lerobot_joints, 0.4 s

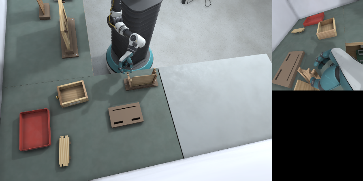R joints 4 15 105 -35 -81 139, 463 -443 943, 79 -25 -56, -42 -89 -19, 30, tips 15 24 124, 24 69 125, 6 69 125, -10 40 66, -21 39 60. Torso joints 383. Base. Camera 925 -874 2078, -25 32 -91, 60 80 11
{"j1.pos": 3.7, "j2.pos": 14.6, "j3.pos": 104.8, "j4.pos": -34.9, "j5.pos": -81.4, "j6.pos": 139.3, "grip.pos": 31, "thumb_x.pos": 15.1, "thumb_y.pos": 24.3, "thumb_z.pos": 124.1, "index_x.pos": 23.5, "index_y.pos": 69.5, "index_z.pos": 125.2, "middle_x.pos": 6.2, "middle_y.pos": 69.3, "middle_z.pos": 125.0, "ring_x.pos": -9.8, "ring_y.pos": 40.4, "ring_z.pos": 65.9, "little_x.pos": -21.4, "little_y.pos": 39.2, "little_z.pos": 59.6, "t1.pos": 382.7, "forward.pos": 0.0, "left.pos": 0.0, "turn_left.pos": 0.0}

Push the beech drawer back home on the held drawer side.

{"j1.pos": 7.1, "j2.pos": 14.3, "j3.pos": 97.1, "j4.pos": -35.4, "j5.pos": -77.3, "j6.pos": 141.1, "grip.pos": 31, "thumb_x.pos": 15.2, "thumb_y.pos": 23.7, "thumb_z.pos": 123.9, "index_x.pos": 23.5, "index_y.pos": 69.6, "index_z.pos": 125.1, "middle_x.pos": 6.2, "middle_y.pos": 68.6, "middle_z.pos": 125.3, "ring_x.pos": -9.8, "ring_y.pos": 40.4, "ring_z.pos": 65.9, "little_x.pos": -21.2, "little_y.pos": 39.2, "little_z.pos": 59.7, "t1.pos": 382.7, "forward.pos": 0.0, "left.pos": 0.0, "turn_left.pos": 0.0}
